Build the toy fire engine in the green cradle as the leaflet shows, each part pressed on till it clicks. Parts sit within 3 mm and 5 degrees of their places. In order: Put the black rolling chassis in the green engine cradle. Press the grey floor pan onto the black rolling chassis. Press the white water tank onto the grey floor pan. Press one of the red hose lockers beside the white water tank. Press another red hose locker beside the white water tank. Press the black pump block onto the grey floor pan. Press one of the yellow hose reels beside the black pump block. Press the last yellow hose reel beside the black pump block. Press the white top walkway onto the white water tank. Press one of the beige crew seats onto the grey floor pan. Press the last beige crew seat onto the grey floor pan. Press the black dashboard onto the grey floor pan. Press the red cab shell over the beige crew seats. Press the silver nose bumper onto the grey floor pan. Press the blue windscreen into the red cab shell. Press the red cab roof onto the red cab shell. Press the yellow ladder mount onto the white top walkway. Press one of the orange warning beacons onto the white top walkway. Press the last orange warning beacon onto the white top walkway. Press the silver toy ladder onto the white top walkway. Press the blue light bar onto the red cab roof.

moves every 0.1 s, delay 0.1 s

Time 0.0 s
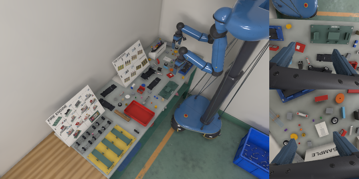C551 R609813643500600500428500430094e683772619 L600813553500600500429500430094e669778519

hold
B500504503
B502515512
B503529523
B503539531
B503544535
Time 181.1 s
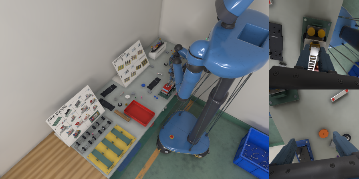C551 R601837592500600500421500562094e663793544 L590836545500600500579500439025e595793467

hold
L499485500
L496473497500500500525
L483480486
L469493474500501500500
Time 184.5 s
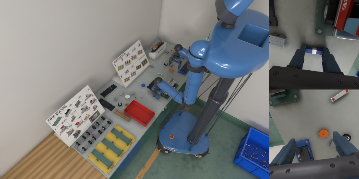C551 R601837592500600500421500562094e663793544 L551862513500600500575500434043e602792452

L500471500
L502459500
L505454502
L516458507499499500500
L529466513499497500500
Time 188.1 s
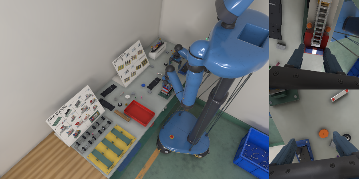C551 R601837592500600500421500562094e663793544 L573836523500600500580500440049e599792448

L497477498500500500540
L485480493500500500540
L471490488500500500540
L463500484500500500540
L460508482499500500540
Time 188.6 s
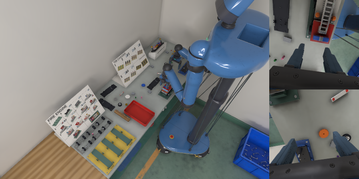C551 R601837592500600500421500562094e663793544 L564828519500600501580500440053e600792451

L459512482499500500533
L460512482
L462511483
L466510485
L473508488
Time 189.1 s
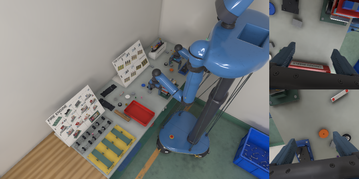C551 R601837592500600500421500562094e663793544 L543834509501600500580499440093e600793456

L480506491
L489504495
hold
hold
hold
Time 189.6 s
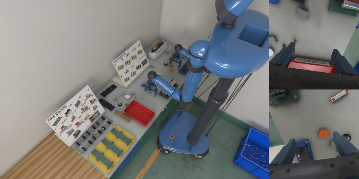C551 R601837592500600500421500562094e663793544 L535837506500600500580500440093e598793458

hold
hold
hold
hold
hold
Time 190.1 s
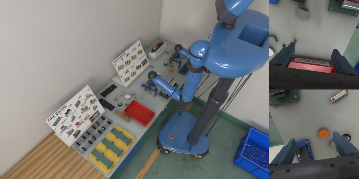C551 R601837592500600500421500562094e663793544 L535837506500600500580500440093e598793458

hold
hold
hold
hold
hold
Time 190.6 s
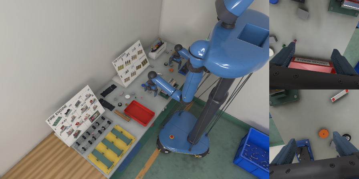C551 R601837592500600500421500562094e663793544 L535837506500600500580500440093e598793458

done
